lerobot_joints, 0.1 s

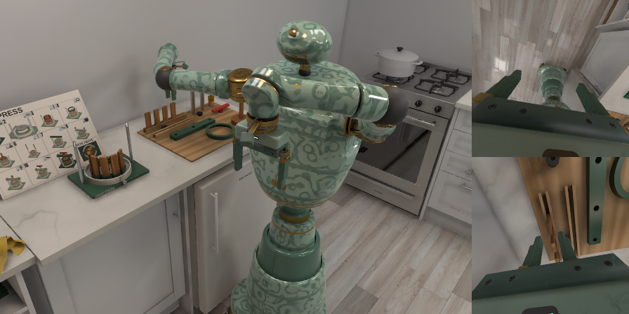R joints 81 69 97 72 58 114 6, -74 -748 146, 0 0 -100, 7 100 0, 32. L joints 130 23 -107 73 163 -121 89, 503 144 380, 0 0 -100, 0 -100 0, 110. Torso joints 395. Base. Camera 1154 562 894, -68 -51 -52, -61 79 2
{"right_j1.pos": 81.4, "right_j2.pos": 68.9, "right_j3.pos": 97.4, "right_j4.pos": 71.7, "right_j5.pos": 58.2, "right_j6.pos": 114.2, "right_j7.pos": 5.7, "right_grip.pos": 29, "left_j1.pos": 130.2, "left_j2.pos": 23.0, "left_j3.pos": -106.7, "left_j4.pos": 73.4, "left_j5.pos": 163.3, "left_j6.pos": -121.3, "left_j7.pos": 89.5, "left_grip.pos": 100, "t1.pos": 394.8, "forward.pos": 0.0, "left.pos": 0.0, "turn_left.pos": 0.0}

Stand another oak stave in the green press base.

{"right_j1.pos": 81.1, "right_j2.pos": 69.5, "right_j3.pos": 99.1, "right_j4.pos": 71.1, "right_j5.pos": 59.2, "right_j6.pos": 112.4, "right_j7.pos": 6.7, "right_grip.pos": 29, "left_j1.pos": 130.3, "left_j2.pos": 23.0, "left_j3.pos": -106.7, "left_j4.pos": 73.5, "left_j5.pos": 163.3, "left_j6.pos": -121.3, "left_j7.pos": 89.5, "left_grip.pos": 100, "t1.pos": 394.7, "forward.pos": 0.2, "left.pos": 0.1, "turn_left.pos": 0.0}
